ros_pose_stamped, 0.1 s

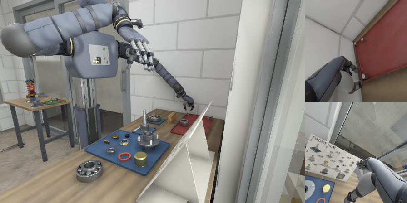R 567 -100 419, 0 0 -100, 100 0 0, 96, tips 15 -12 123, 21 106 124, 4 106 125, -13 107 122, -28 104 102. L 386 645 59, -15 26 -95, -88 -47 1, 15, tips 15 -26 124, 15 -67 125, 6 -43 74, -10 -40 66, -21 -39 59. Base. Camera 965 -471 426, -64 72 -24, 74 67 2
right_pose: {position: {x: 0.5673, y: -0.1003, z: 0.4188}, orientation: {x: 0.707, y: 0.707, z: 0.000, w: 0.000}}
right_gripper: {position: 0.0960}
right_thumb: {thumb_x: 0.0149, thumb_y: -0.0120, thumb_z: 0.1231}
right_index: {index_x: 0.0211, index_y: 0.1056, index_z: 0.1242}
right_middle: {middle_x: 0.0039, middle_y: 0.1063, middle_z: 0.1253}
right_ring: {ring_x: -0.0125, ring_y: 0.1067, ring_z: 0.1216}
right_little: {little_x: -0.0282, little_y: 0.1044, little_z: 0.1022}
left_pose: {position: {x: 0.3863, y: 0.6446, z: 0.0585}, orientation: {x: -0.847, y: 0.509, z: 0.132, w: 0.075}}
left_gripper: {position: 0.0147}
left_thumb: {thumb_x: 0.0154, thumb_y: -0.0257, thumb_z: 0.1243}
left_index: {index_x: 0.0153, index_y: -0.0674, index_z: 0.1255}
left_middle: {middle_x: 0.0062, middle_y: -0.0435, middle_z: 0.0740}
left_ring: {ring_x: -0.0102, ring_y: -0.0399, ring_z: 0.0660}
left_little: {little_x: -0.0213, little_y: -0.0391, little_z: 0.0594}
base: {forward: 0.0000, left: 0.0000, turn_left: 0.000}

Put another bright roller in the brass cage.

right_pose: {position: {x: 0.5674, y: -0.1009, z: 0.4186}, orientation: {x: 0.707, y: 0.707, z: 0.000, w: 0.000}}
left_pose: {position: {x: 0.3870, y: 0.6429, z: 0.0581}, orientation: {x: -0.846, y: 0.511, z: 0.133, w: 0.079}}
left_gripper: {position: 0.0151}
left_thumb: {thumb_x: 0.0156, thumb_y: -0.0257, thumb_z: 0.1239}
left_index: {index_x: 0.0151, index_y: -0.0674, index_z: 0.1254}
left_middle: {middle_x: 0.0061, middle_y: -0.0437, middle_z: 0.0740}
left_ring: {ring_x: -0.0102, ring_y: -0.0398, ring_z: 0.0659}
left_little: {little_x: -0.0209, little_y: -0.0389, little_z: 0.0591}
base: {forward: 0.0001, left: 0.0000, turn_left: 0.000}
